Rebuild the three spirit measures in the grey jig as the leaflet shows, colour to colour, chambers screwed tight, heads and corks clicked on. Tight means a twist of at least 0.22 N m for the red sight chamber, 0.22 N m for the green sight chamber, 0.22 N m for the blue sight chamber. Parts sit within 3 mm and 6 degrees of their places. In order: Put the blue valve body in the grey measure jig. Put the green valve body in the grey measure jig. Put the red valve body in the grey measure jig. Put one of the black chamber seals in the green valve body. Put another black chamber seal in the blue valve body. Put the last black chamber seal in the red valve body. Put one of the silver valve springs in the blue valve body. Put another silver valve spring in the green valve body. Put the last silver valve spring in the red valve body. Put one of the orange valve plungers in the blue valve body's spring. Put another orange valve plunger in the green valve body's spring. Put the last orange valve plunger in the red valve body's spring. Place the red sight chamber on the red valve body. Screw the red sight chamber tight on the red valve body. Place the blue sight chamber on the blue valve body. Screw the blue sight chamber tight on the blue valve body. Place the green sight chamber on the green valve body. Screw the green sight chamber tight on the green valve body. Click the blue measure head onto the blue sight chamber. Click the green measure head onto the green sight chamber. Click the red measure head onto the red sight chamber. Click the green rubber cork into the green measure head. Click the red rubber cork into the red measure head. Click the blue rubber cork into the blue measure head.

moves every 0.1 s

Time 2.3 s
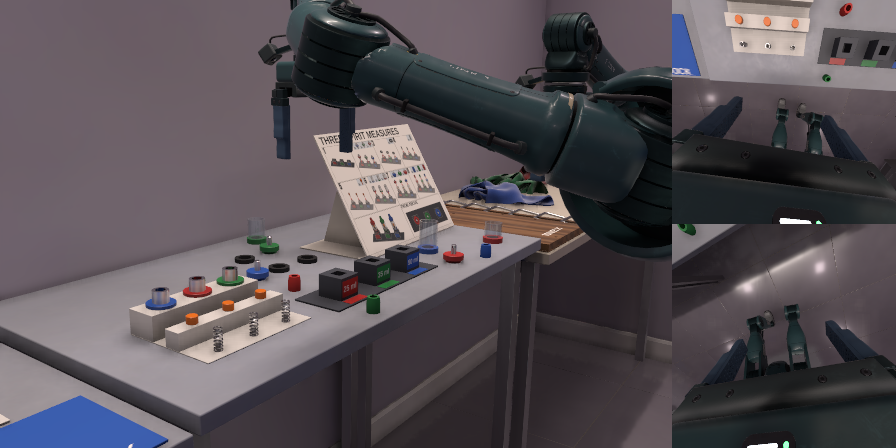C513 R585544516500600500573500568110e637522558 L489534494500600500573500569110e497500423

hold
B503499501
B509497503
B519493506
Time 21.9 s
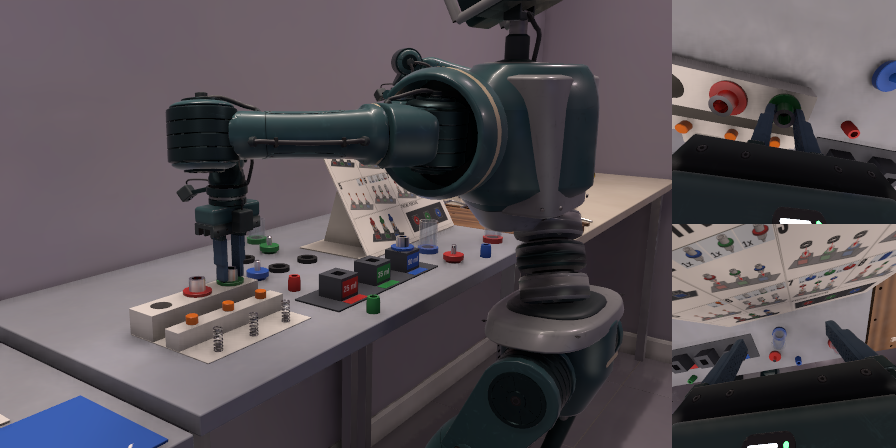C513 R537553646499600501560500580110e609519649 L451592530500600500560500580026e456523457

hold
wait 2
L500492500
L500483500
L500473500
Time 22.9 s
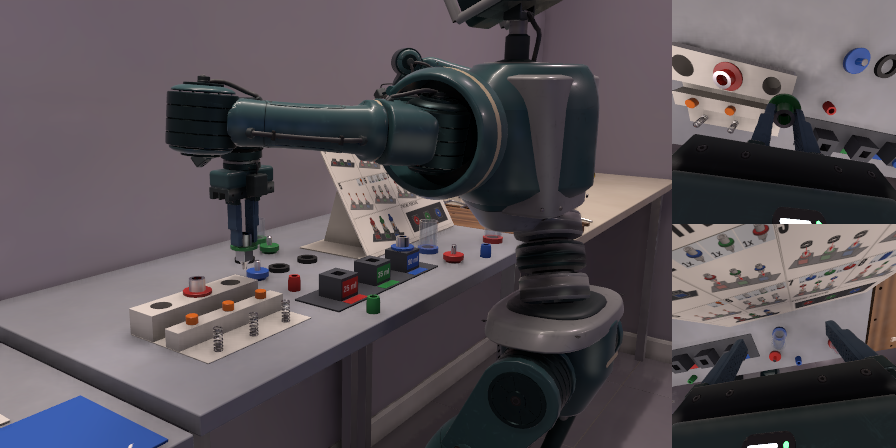C513 R537553646499600501560500580110e609519649 L459577535500600500560500580026e455518459

L547493525e494489531
L549497526
L549499526
L550499526
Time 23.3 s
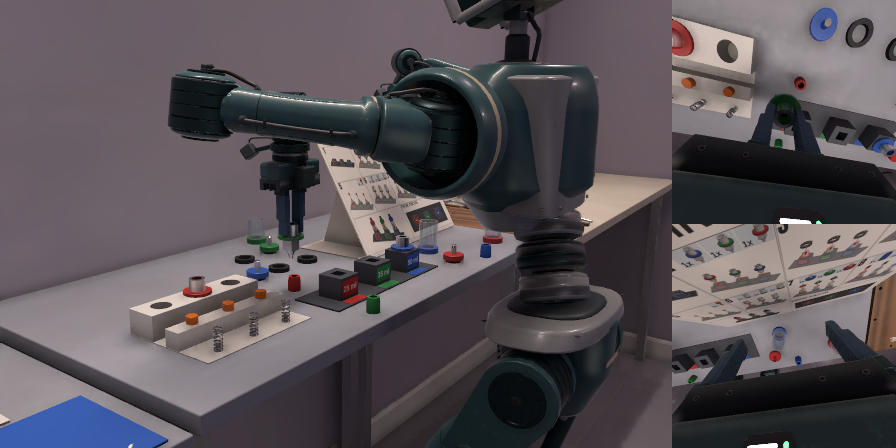C513 R537553646499600501560500580110e609519649 L479575546500600500560500580026e453515474

L550499526
L549500527e504495551
L547501526e507495550
L544502524e511495549
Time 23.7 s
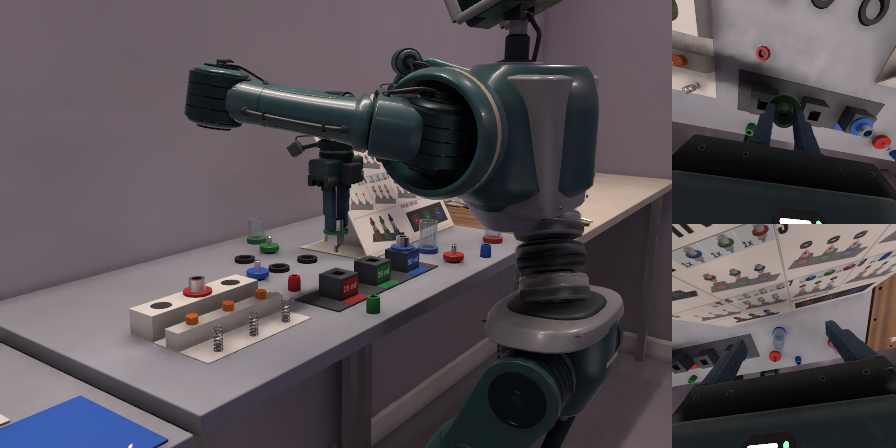C513 R537553646499600501560500580110e609519649 L499575557500600500560500580026e454513494

L541503522
L534505518
L528507514
L518508510
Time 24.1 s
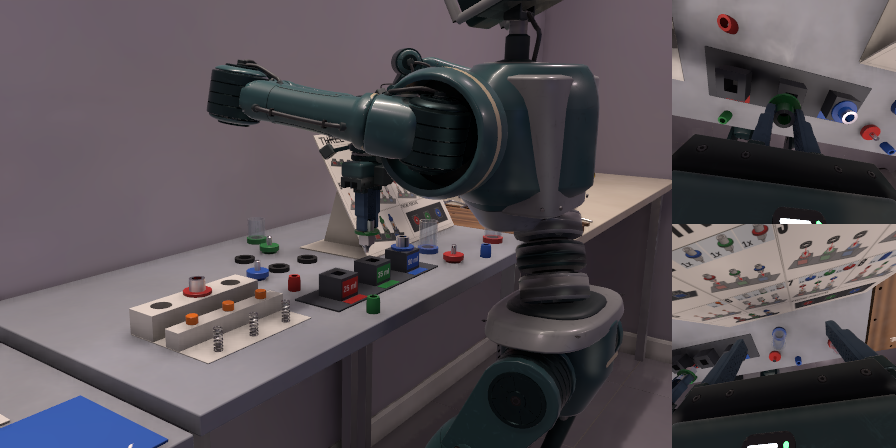C513 R537553646499600501560500580110e609519649 L513578564500600500560500580026e459513510

L511508507
L505506503
L502503501
hold
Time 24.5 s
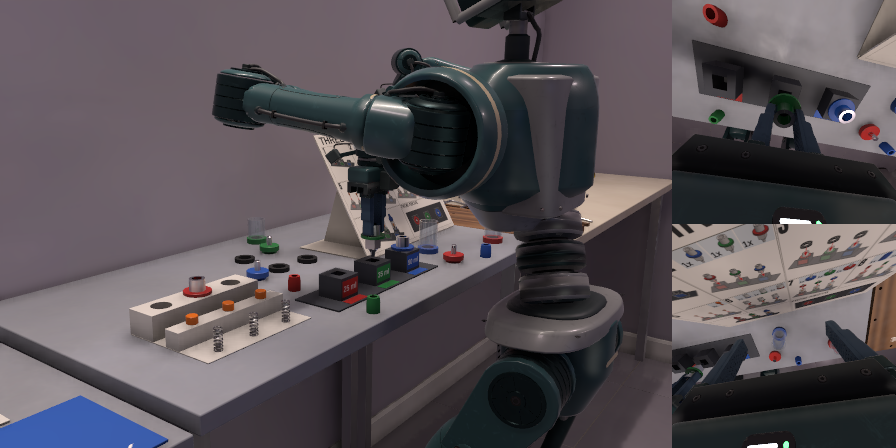C513 R537553646499600501560500580110e609519649 L515580565501600500560499580026e461514514

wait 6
L500501500
L500503500
L500505500
L500506500
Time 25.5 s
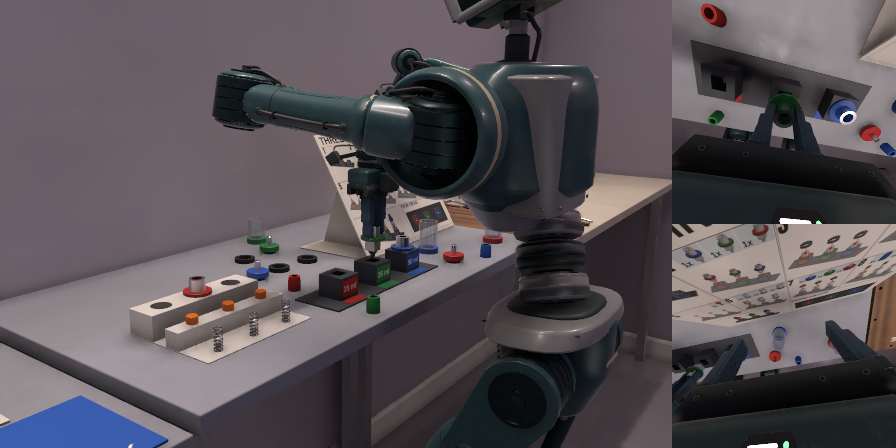C513 R537553646499600501560500580110e609519649 L515581565500600500560499580026e460515514

L500506499
L500506499
L500505500
L500505500
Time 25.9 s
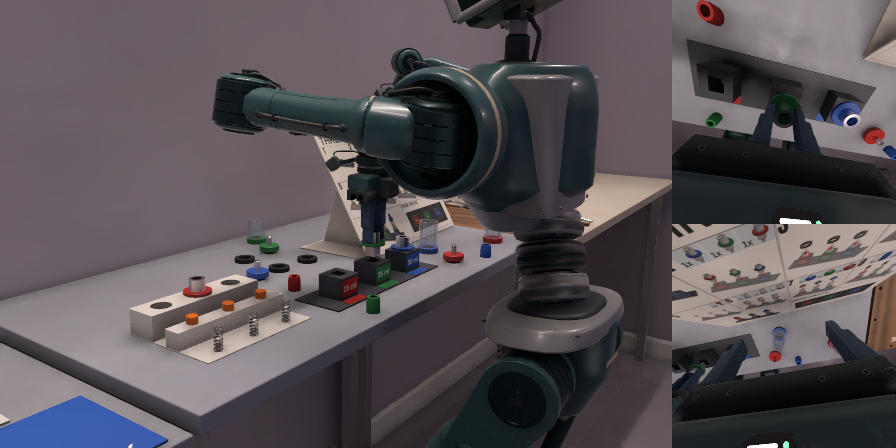C513 R537553646499600501560500580110e609519649 L515584565500600500560499580026e460516514

L500506500
L500506500
L500506500
L500506500
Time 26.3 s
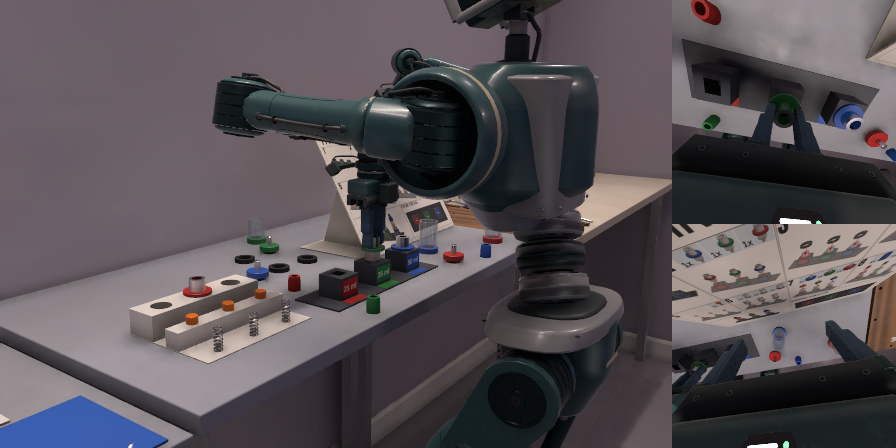C513 R537553646499600501560500580110e609519649 L515586565500600500560499580026e460518515

L500506500
L500505500
L500505500
L500506500
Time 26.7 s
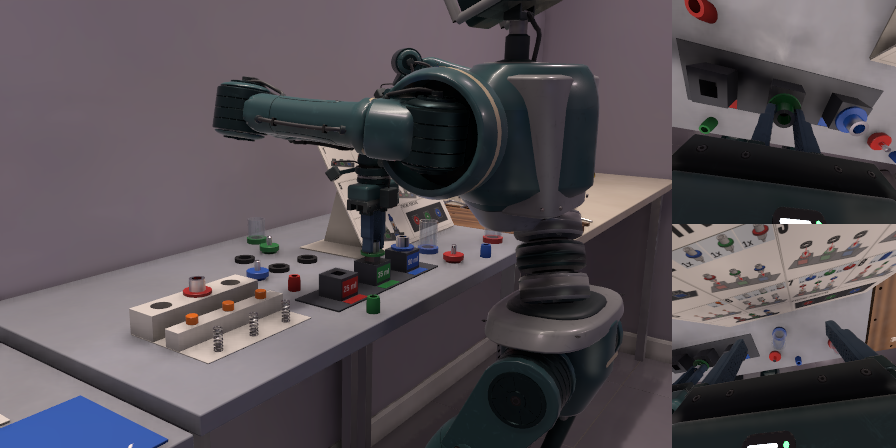C513 R537553646499600501560500580110e609519649 L515588565500600500560499580026e460519515

L500506500
L500506500
L500505500
L500505500
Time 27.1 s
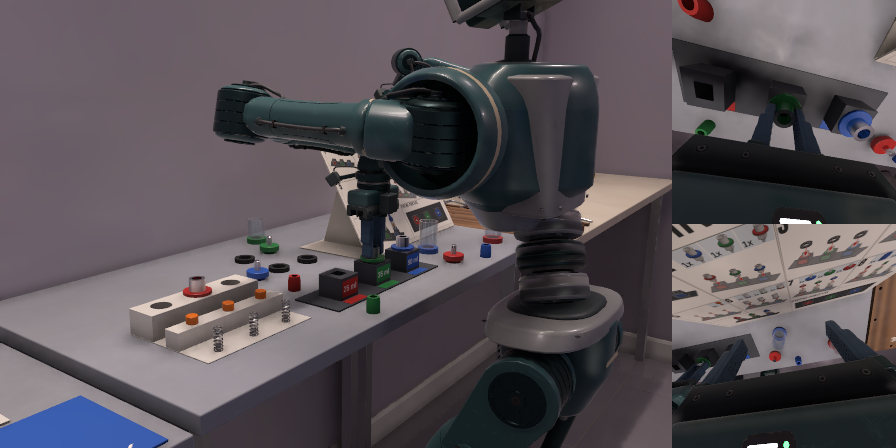C513 R537553646499600501560500580110e609519649 L515591565500600500560499580026e460520515

hold
L500500500
hold
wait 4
L500500500500500500514
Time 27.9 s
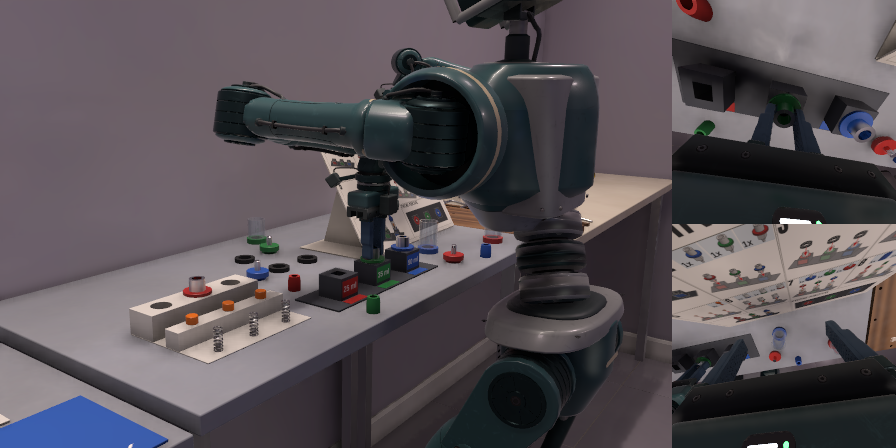C513 R537553646499600501560500580110e609519649 L515591565500600500560499580026e460521515

L500500500500500500513
hold
hold
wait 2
L500496500
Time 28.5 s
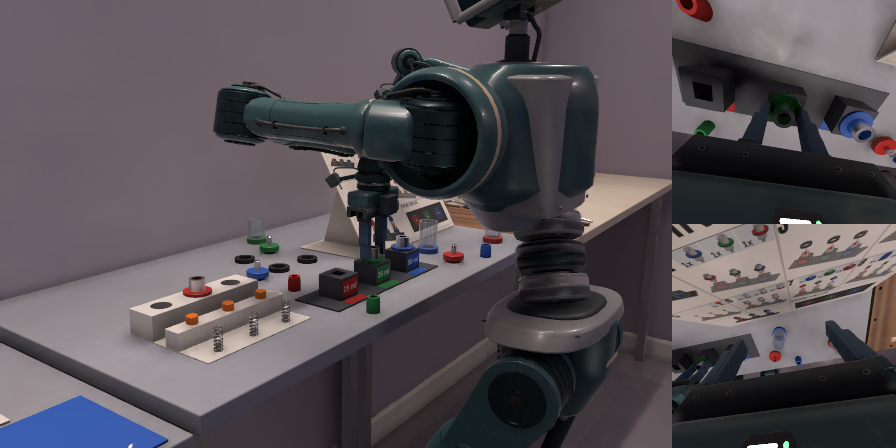C513 R537553646499600501560500580110e609519649 L515591565500600500560500580039e460521515

L500491500
L500485500
L498482499500500500504
L486481491
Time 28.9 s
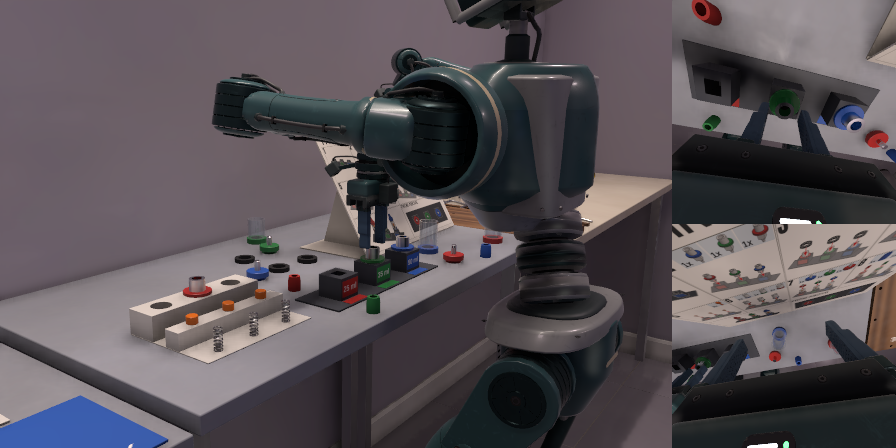C513 R537553646499600501560500580110e609519649 L514585565500600500560499580043e460518514

L473482482
L462486475
L456491472
L456496471
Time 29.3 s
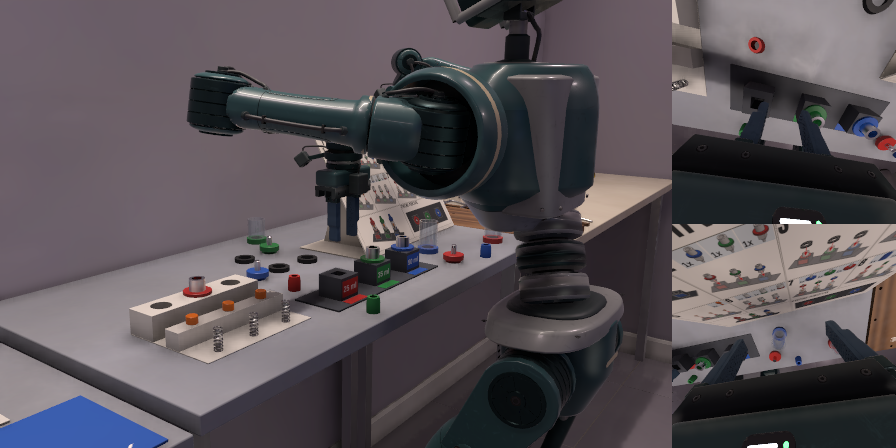C513 R537553646499600501560500580110e609519649 L498580554501600501560499580043e454515497

L455498471
L455499471e497500447
L455500471e501500450
L455499470e504502451
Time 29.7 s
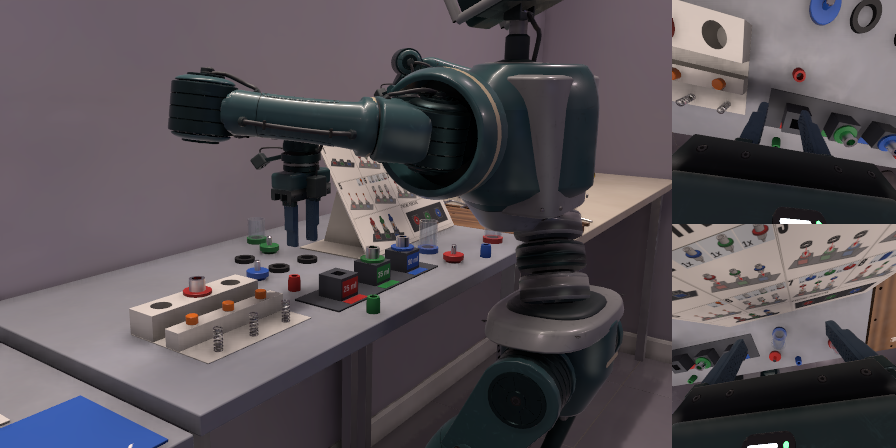C513 R537553646499600501560500580110e609519649 L479579542501600501560499580043e453516474

L455499470e507503456
L455499471
L455500471
L455500471
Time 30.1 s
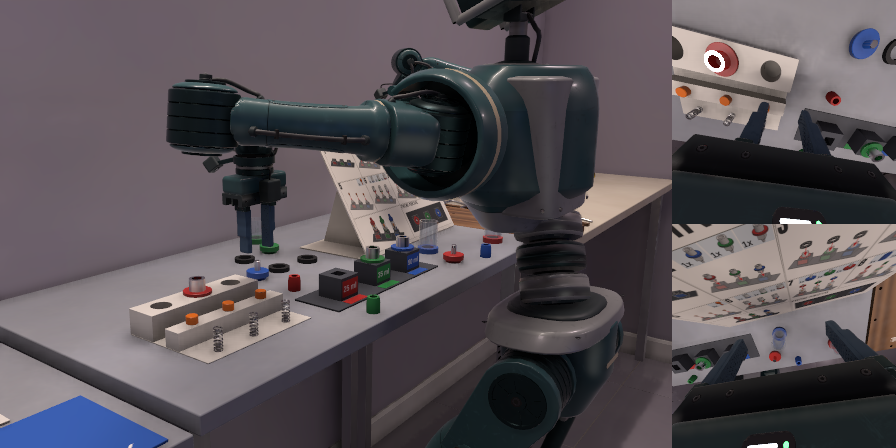C513 R537553646499600501560500580110e609519649 L460579529501600500560499580043e456518456

L457501472
L462502475
L467504478
L472505482
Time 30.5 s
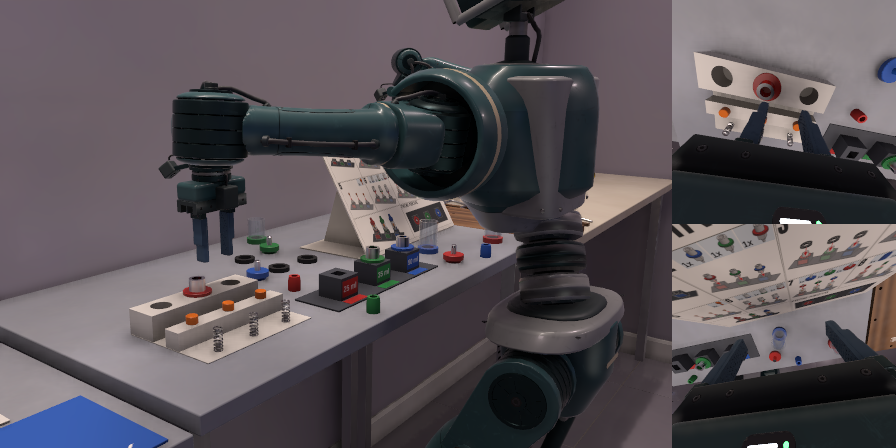C513 R537553646499600501560500580110e609519649 L445580519501600500560499580043e460520446

L478507486e503501494
L485508491e502499496
L492508495
L496505498500500501500
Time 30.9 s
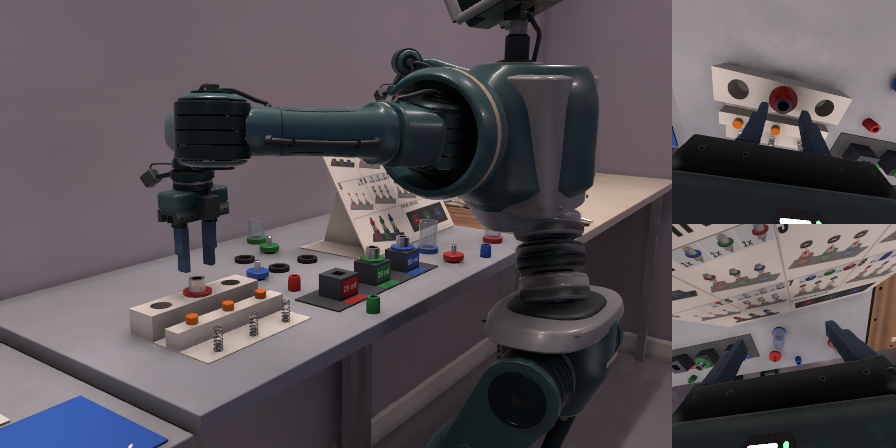C513 R537553646499600501560500580110e609519649 L439583515500600500560500580043e461520444

hold
L500501500
hold
hold
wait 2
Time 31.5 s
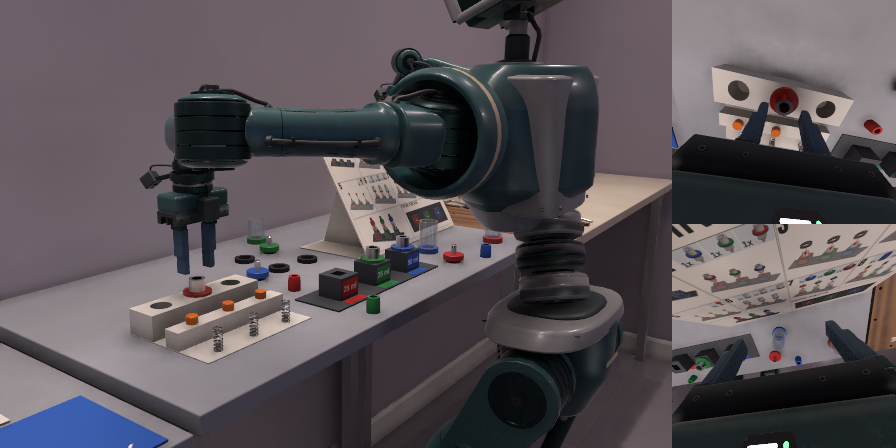C513 R537553646499600501560500580110e609519649 L439584515500600500560500580043e461521444

L500506500
L500512500
L500516500
L500516500
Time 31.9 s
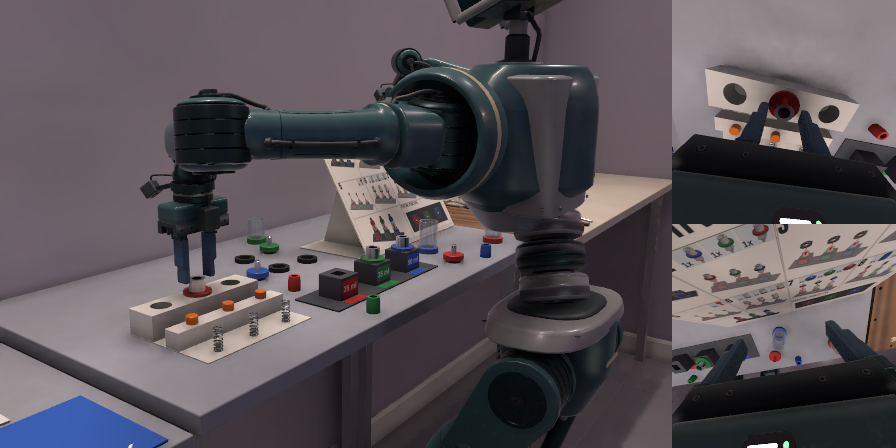C513 R537553646499600501560500580110e609519649 L439588515500600500560500580043e461522444

L500513500
L500509500
hold
hold
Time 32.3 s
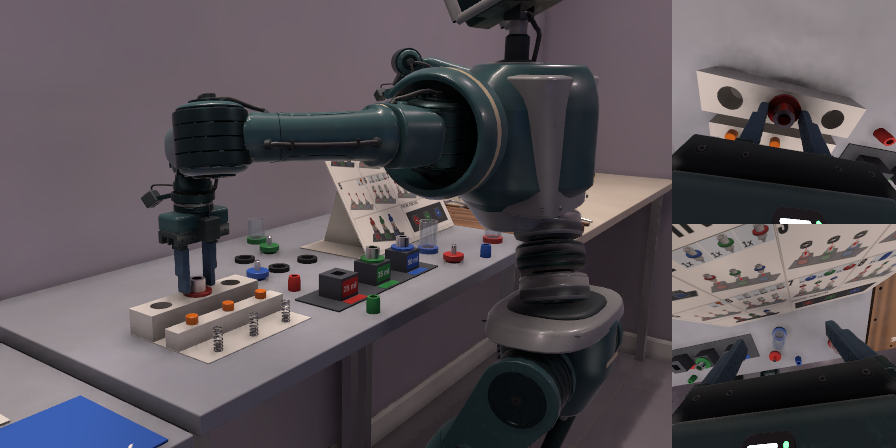C513 R537553646499600501560500580110e609519649 L439592515500600500560500580043e460523445

L500500500
L500500500500500500460
L500500500500500500460
L500500500500500500460
hold
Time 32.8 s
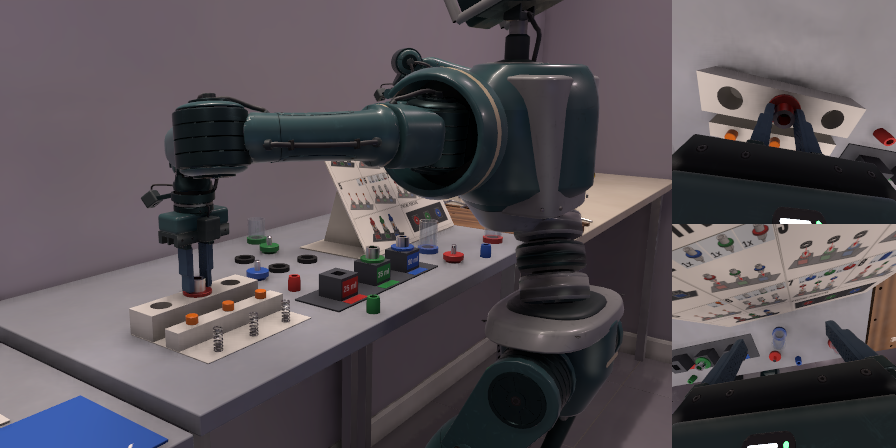C513 R537553646499600501560500580110e609519649 L439592515500600500560500580027e460523445

hold
hold
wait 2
L500492500
L500483500
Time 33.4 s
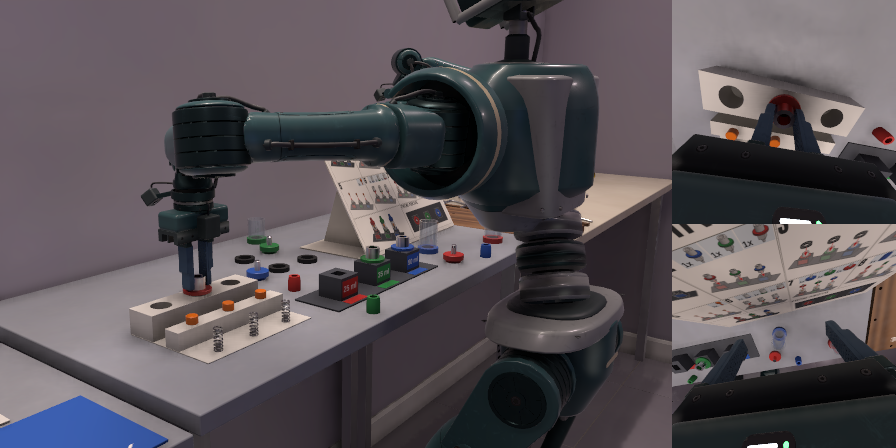C513 R537553646499600501560500580110e609519649 L439590515500600500560500580026e461523445

L500473500
L503469501
L517470508
L532477515
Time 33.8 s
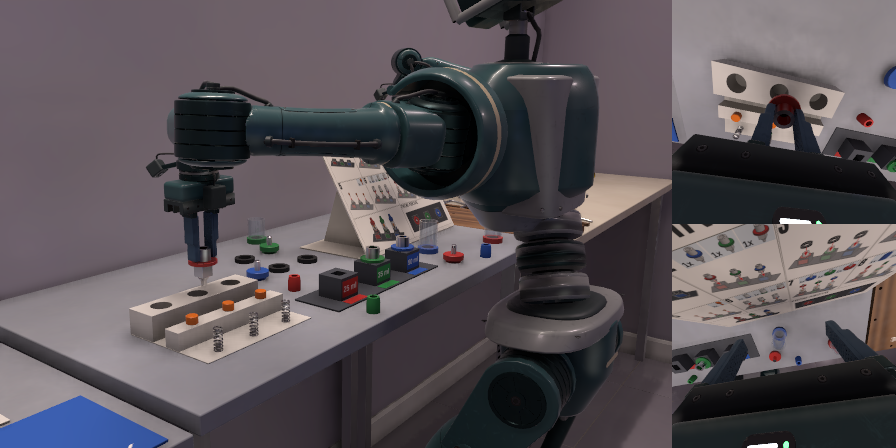C513 R537553646499600501560500580110e609519649 L444578517500600500560500580026e461520444

L544486521e494492514
L549493524e492491519
L553497525e490493524
L552499524e490493528
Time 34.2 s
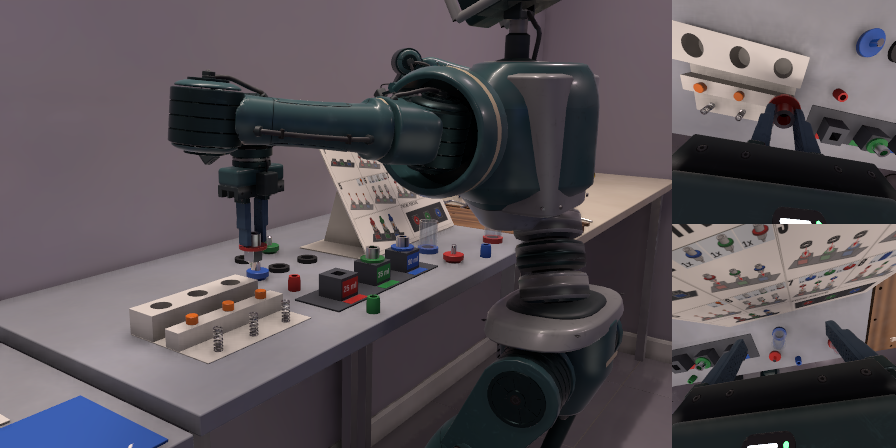C513 R537553646499600501560500580110e609519649 L464575527499600500560501580026e458517451

L552499524
L552500524
L550501523
L546503521
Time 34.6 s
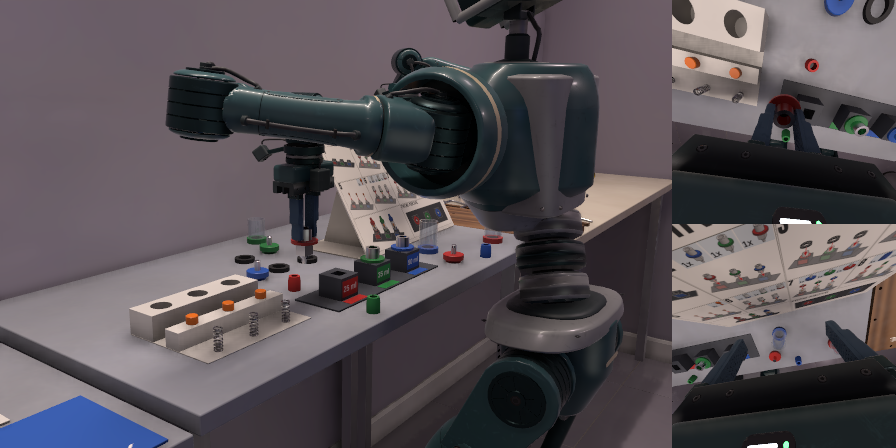C513 R537553646499600501560500580110e609519649 L485575537499600500560501580026e454514467

L538505518500500499500e497495540
L531506515
L522507510
L515508507
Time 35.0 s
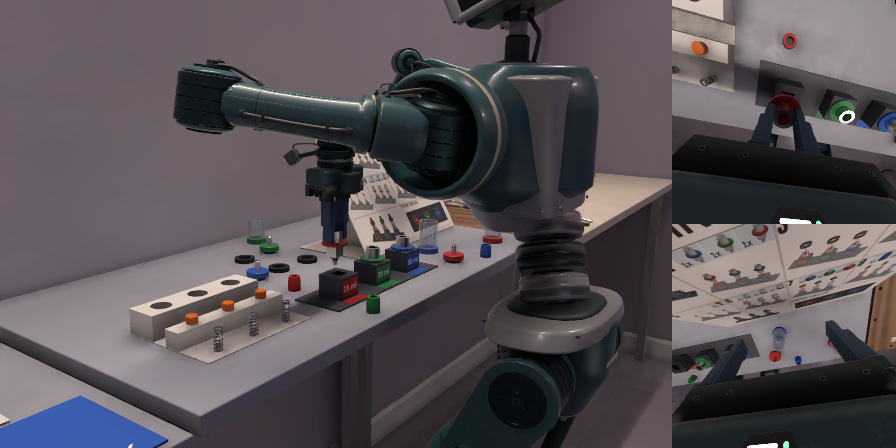C513 R537553646499600501560500580110e609519649 L497578543500600500560500580026e453513482

L507507503
L502505502
hold
L500500500
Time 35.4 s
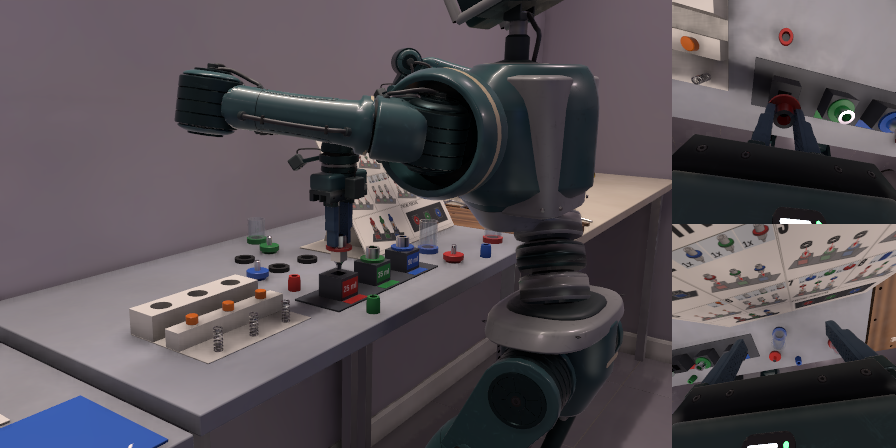C513 R537553646499600501560500580110e609519649 L498580543500600500560500580026e453514485

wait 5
L500501500
L500503500
L500504500
L500505500
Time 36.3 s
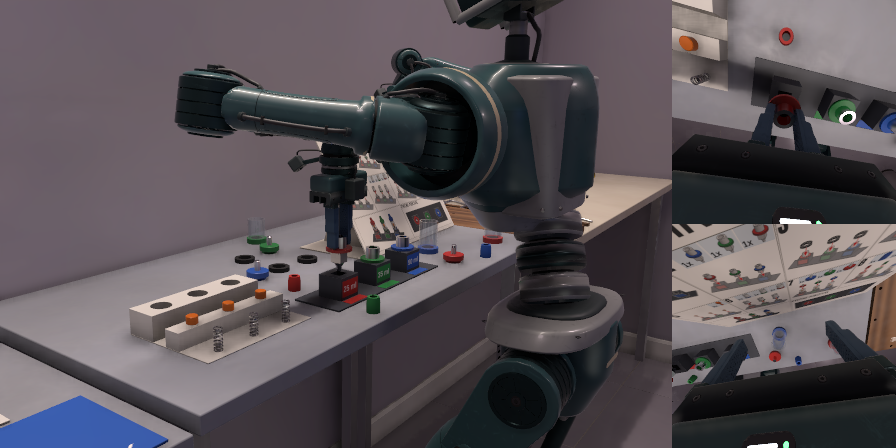C513 R537553646499600501560500580110e609519649 L498581543500600500560500580026e453515485

L500506500
L500506500
L500506500
L500506500
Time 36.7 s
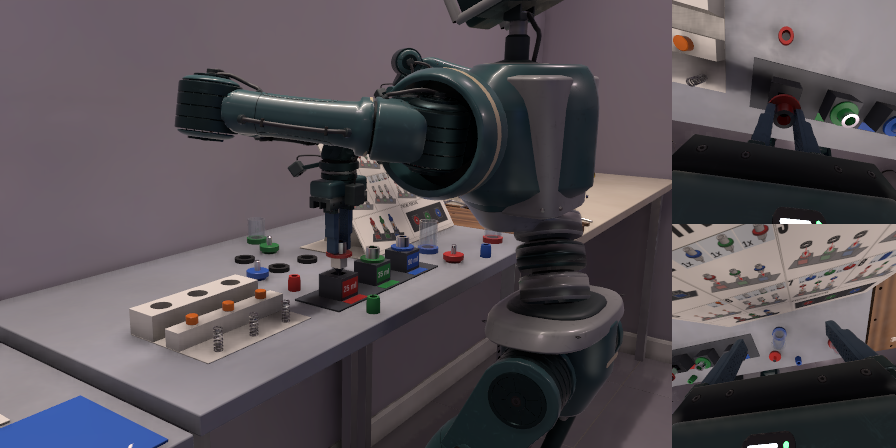C513 R537553646499600501560500580110e609519649 L498583543500600500560500580026e453516485

L500506500
L500505500
L500505500
L500506500
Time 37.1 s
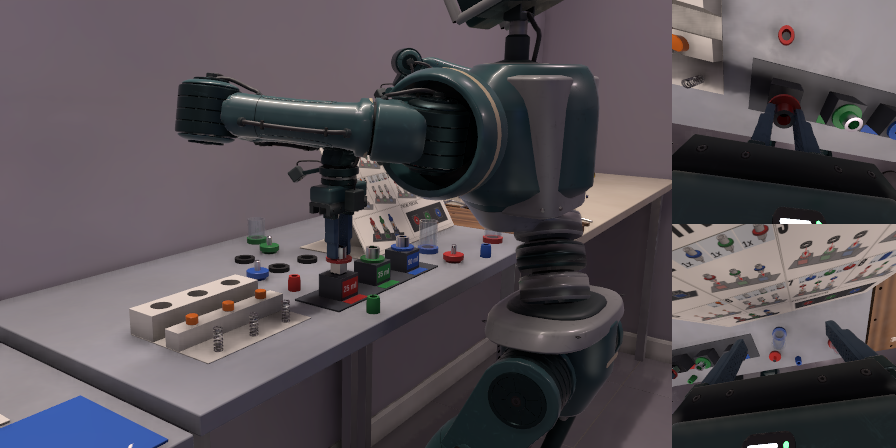C513 R537553646499600501560500580110e609519649 L498586543500600500560500580026e452518485

L500506500
L500506500
L500505500
L500506500
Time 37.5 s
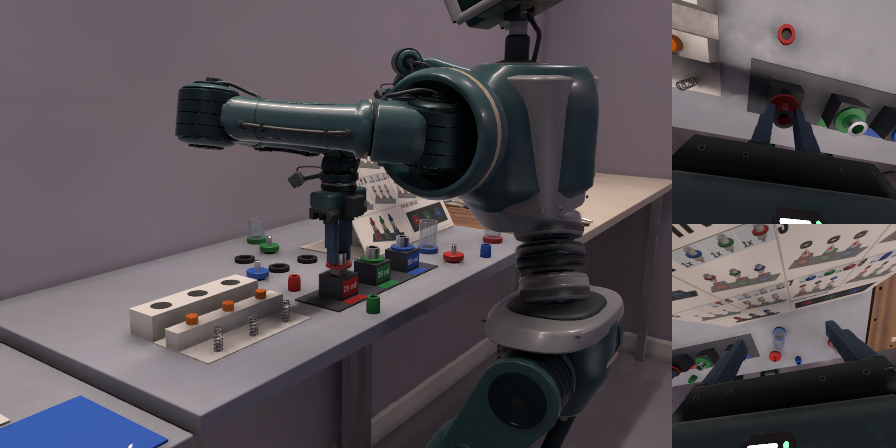C513 R537553646499600501560500580110e609519649 L498588543500600500560500580026e452519485

L500506500
L500506499
L500505499
L500504500
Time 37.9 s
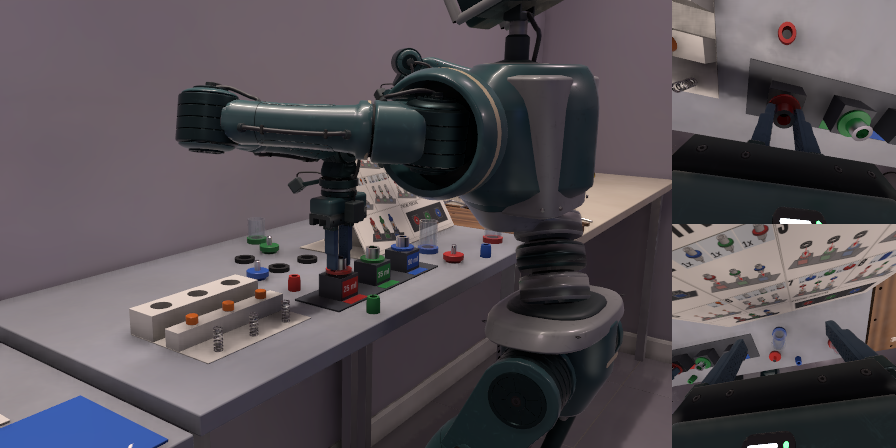C513 R537553646499600501560500580110e609519649 L498591543500600500560500580026e452521486

L500503500
hold
hold
L500500500500500500514
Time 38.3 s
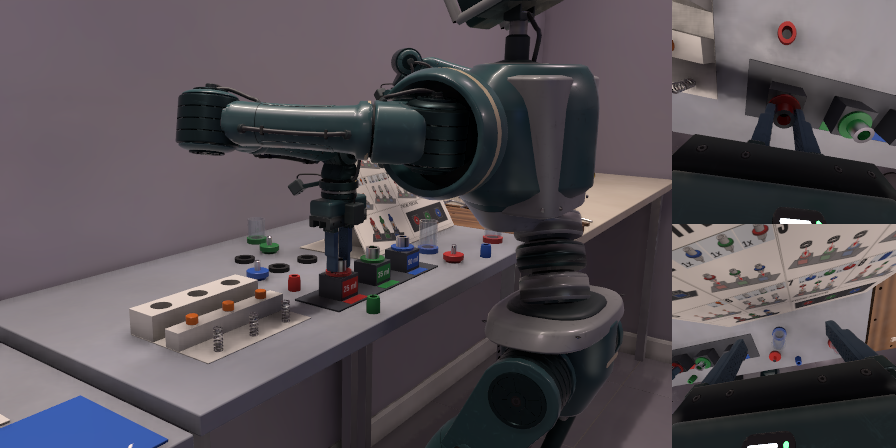C513 R537553646499600501560500580110e609519649 L498591543500600500560500580026e452521486

L500500500500500500513
hold
hold
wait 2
L500496500
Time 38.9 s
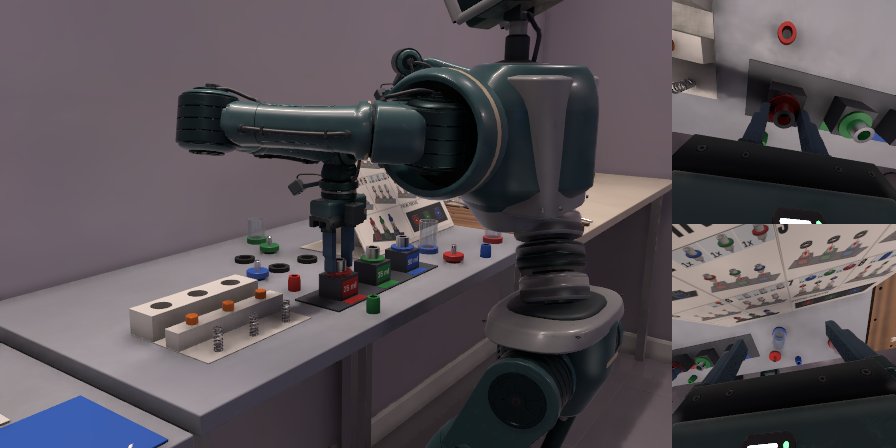C513 R537553646499600501560500580110e609519649 L498591543500600500560500580039e452521486

L500491500
L500486500
L498483502500500500521
L489484513
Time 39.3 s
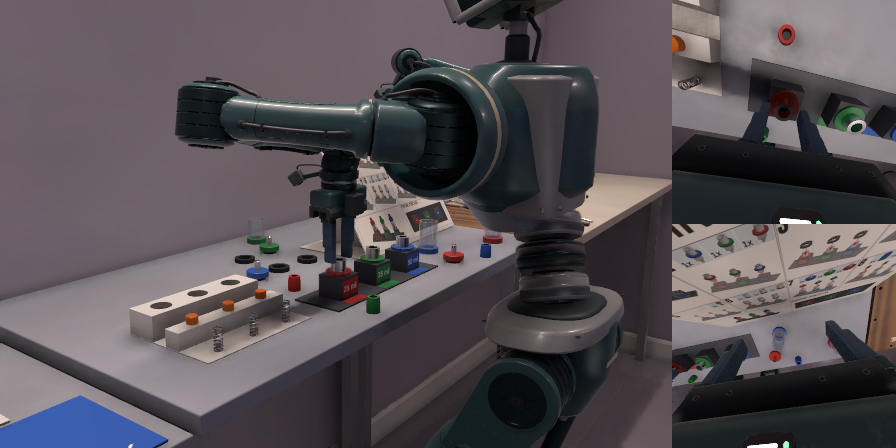C513 R537553646499600501560500580110e609519649 L498586543500600500560500580042e452518485

L478487526e502492510
L470495536e502495516
L467503539
L466507540
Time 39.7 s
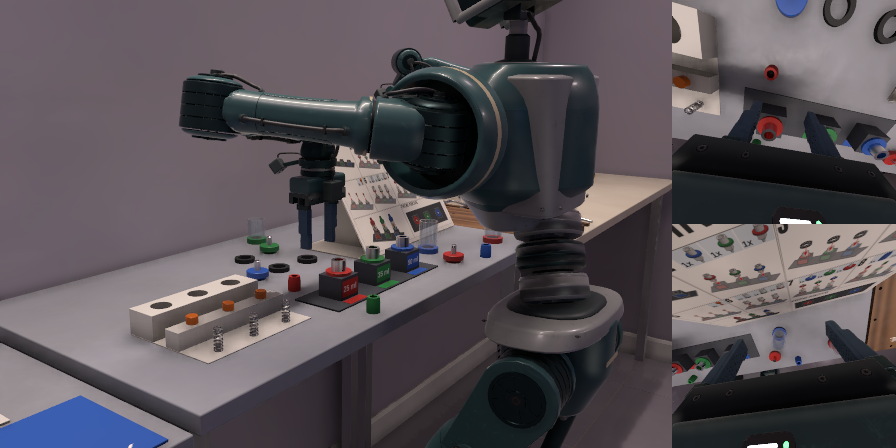C513 R537553646499600501560500580110e609519649 L486584557500600500560500580060e453517491

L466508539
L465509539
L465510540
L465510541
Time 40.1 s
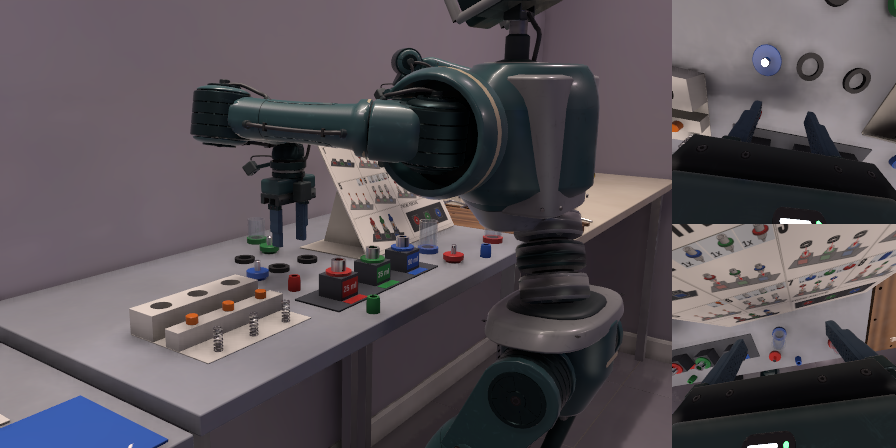C513 R537553646499600501560500580110e609519649 L472587573500600499560500580060e455520501

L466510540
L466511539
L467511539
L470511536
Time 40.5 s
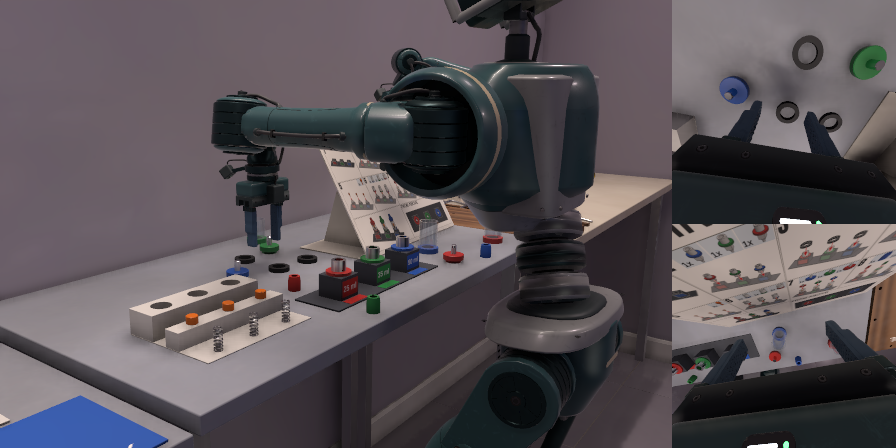C513 R537553646499600501560500580110e609519649 L458591589501600499560500580060e460525515

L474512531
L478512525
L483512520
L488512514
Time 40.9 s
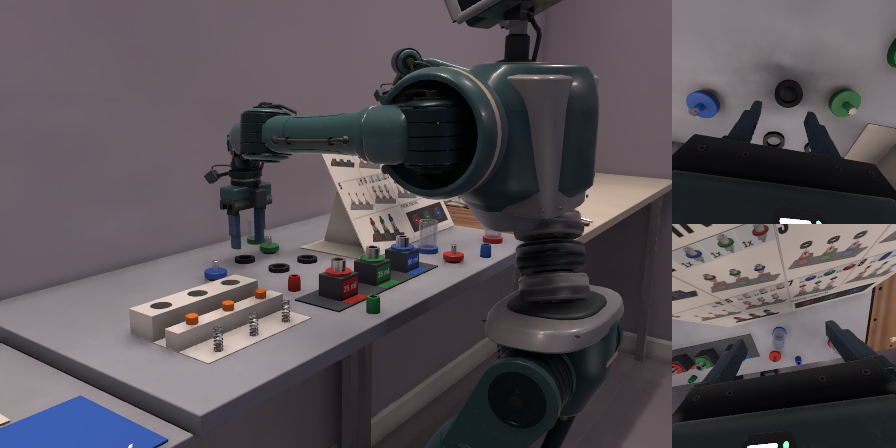C513 R537553646499600501560500580110e609519649 L449596600501600499560500580060e469530529

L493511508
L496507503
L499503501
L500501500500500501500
